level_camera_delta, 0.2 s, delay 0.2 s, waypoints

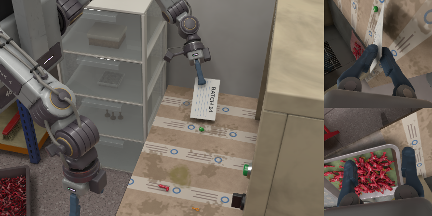R -144 745 621, 0 100 0, 42 0 91, 72. L 132 842 1181, 23 64 -73, 12 73 68, 2. Base. Camera 936, 1 63 78, 100 -1 0

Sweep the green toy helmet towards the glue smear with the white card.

R500500500500500500500 L504502498503503500498 B500500500
